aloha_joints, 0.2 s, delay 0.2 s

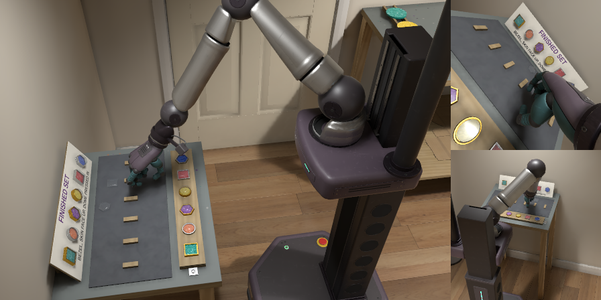R joints 42 58 33 101 -25 0 -25, 579 -70 880, 0 0 -100, 94 35 0, 21, tips 17 22 107, 17 71 108, 7 44 74, -10 40 66, -22 40 59. Torso joints 767. Base. Camera 486 878 1917, -10 -71 -70, -99 15 -1
[0.727, 1.009, 0.569, 1.763, -0.431, -0.003, -0.439, 0.22, 0.017, 0.022, 0.107, 0.017, 0.071, 0.108, 0.007, 0.044, 0.074, -0.010, 0.040, 0.066, -0.022, 0.040, 0.059, 0.767, 0.000, 0.000, 0.000]

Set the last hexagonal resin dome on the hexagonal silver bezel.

[0.735, 1.294, 0.868, 1.337, -0.565, 0.422, -0.733, 0.22, 0.017, 0.021, 0.106, 0.017, 0.071, 0.108, 0.007, 0.044, 0.074, -0.010, 0.040, 0.065, -0.021, 0.039, 0.059, 0.767, 0.000, 0.000, 0.000]
